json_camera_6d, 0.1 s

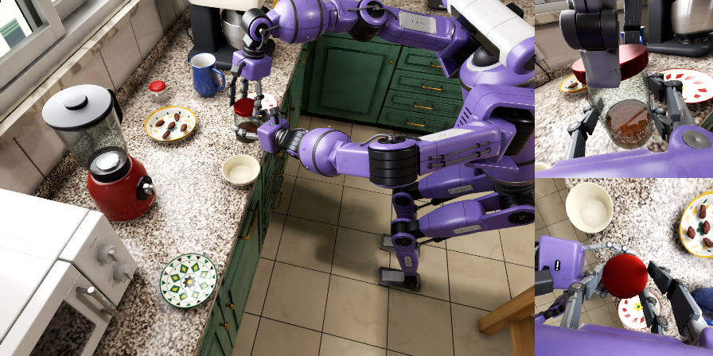R -65 -236 1113, -15 72 68, -70 -56 44, 74. L -73 -186 1182, -69 -37 62, 70 -56 45, 78. Camera 873, 0 -62 -78
{"right": {"position": [-0.065, -0.236, 1.113], "rotation": [-0.700, 0.409, -0.585, -0.699, -0.562, 0.443], "gripper": 0.074}, "left": {"position": [-0.073, -0.186, 1.182], "rotation": [-0.182, -0.742, -0.646, 0.696, -0.561, 0.448], "gripper": 0.078}}

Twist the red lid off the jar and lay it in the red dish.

{"right": {"position": [-0.063, -0.244, 1.109], "rotation": [-0.701, 0.408, -0.584, -0.698, -0.563, 0.444], "gripper": 0.064}, "left": {"position": [-0.072, -0.187, 1.182], "rotation": [-0.180, -0.739, -0.649, 0.696, -0.562, 0.447], "gripper": 0.069}}
